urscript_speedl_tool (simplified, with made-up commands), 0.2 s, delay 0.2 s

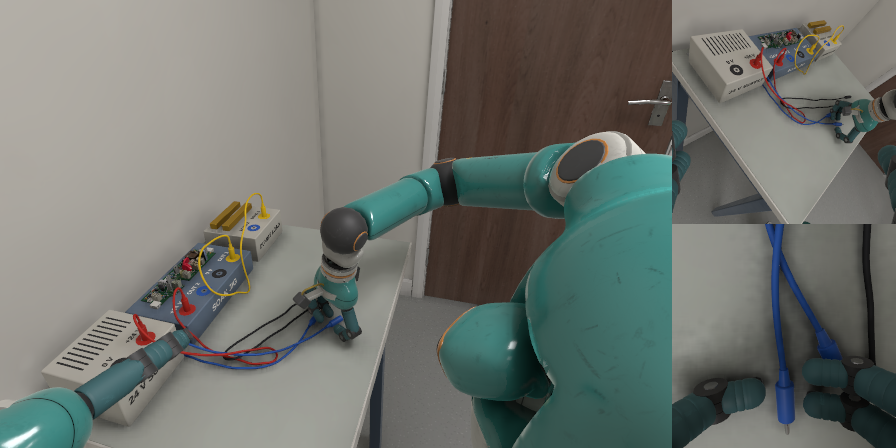R -27 571 587, -12 98 15, -63 -19 76, 22, tips 0 -20 129, 12 19 130, -12 19 130. L -201 294 224, -9 59 80, 81 -43 41, 126, tips 0 75 145, 12 -74 147, -12 -74 147. Base. Camera 574, -2 51 86, 100 3 0

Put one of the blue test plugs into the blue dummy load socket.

right: speedl(in_tool([-0.005, -0.002, -0.001, 0.00, 0.00, 0.00]), a=5)
right: rq_move(229)
right: set_thumb([0.000, 0.025, 0.002])
right: set_index([0.000, -0.020, 0.000])
right: set_middle([0.000, -0.024, 0.000])
left: speedl(in_tool([0.000, 0.000, 0.000, 0.00, 0.00, 0.00]), a=5)
left: rq_move(0)
left: set_thumb([0.000, 0.000, 0.000])
left: set_index([0.000, 0.000, 0.000])
left: set_middle([0.000, 0.000, 0.000])
set_base([0.000, 0.000, 0.00])
